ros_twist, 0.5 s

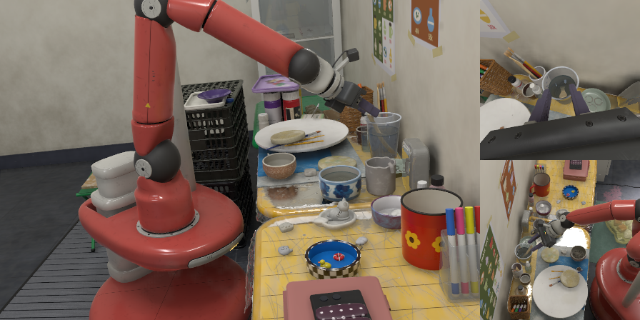R 410 418 641, 25 74 -63, 95 -31 1, 36. Camera 1093 -564 1010, -72 59 -37, 66 74 -12

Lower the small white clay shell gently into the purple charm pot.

twist: {linear: {x: -0.071, y: -0.100, z: 0.058}, angular: {x: -0.16, y: 0.04, z: 0.32}}
gripper: {position: 0.040}
